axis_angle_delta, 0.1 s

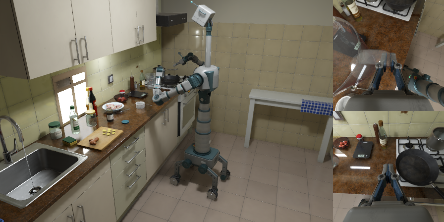R 522 -311 1192, 83 17 -53, 20 -98 -1, 0. L 497 22 1103, 37 -64 -68, -88 -47 -3, 8. Base. Camera -918 2245 1892, 48 -79 -40, -86 -52 0

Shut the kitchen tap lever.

right position: 0.0 0.0 0.0; rotation: -0.01 -0.48 0.88 0.1; gripper: 0.0
left position: 0.6 -2.2 0.4; rotation: -0.08 -0.53 0.84 1.2; gripper: 0.0
base: 0.0 0.0 0.0
